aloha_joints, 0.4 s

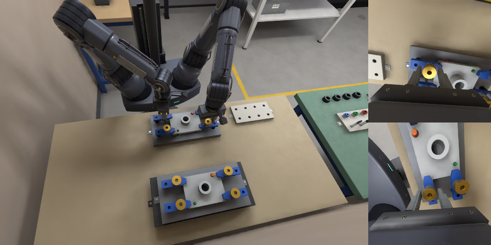R joints -26 20 14 120 -24 56 -17, 309 -48 103, 0 0 -100, 96 -28 0, 41. L joints -25 24 -9 107 -19 57 24, 417 133 103, 0 0 -100, -7 -100 0, 41. Torso joints 513. Base. Camera 769 -155 833, -45 21 -87, 34 94 6
[-0.437, 0.411, -0.161, 1.861, -0.326, 1.000, 0.411, 0.38, -0.450, 0.347, 0.248, 2.099, -0.426, 0.986, -0.303, 0.38, 0.513, 0.000, 0.000, 0.000]

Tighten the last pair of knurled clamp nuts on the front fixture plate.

[-0.576, 0.428, -0.339, 1.858, -0.241, 0.986, 1.212, 0.38, -0.315, 0.360, 0.409, 2.104, -0.488, 1.004, -1.120, 0.38, 0.513, 0.000, 0.000, 0.001]
